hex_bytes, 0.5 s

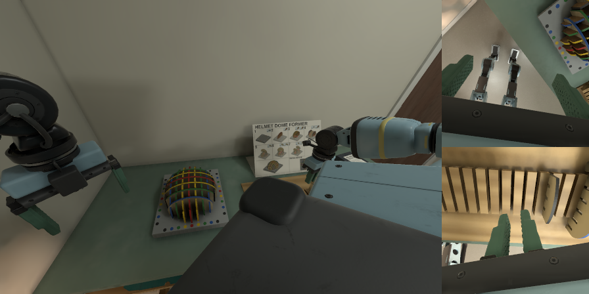R 380 468 439, 0 100 0, 90 0 44, 16. L -260 266 181, 0 100 0, 66 0 75, 110. Base. Head -49 34. Camera 624, 0 56 83, 100 0 0

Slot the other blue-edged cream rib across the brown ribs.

657D4A8717FA7F9B20DA1800800800800800800000800800800800800
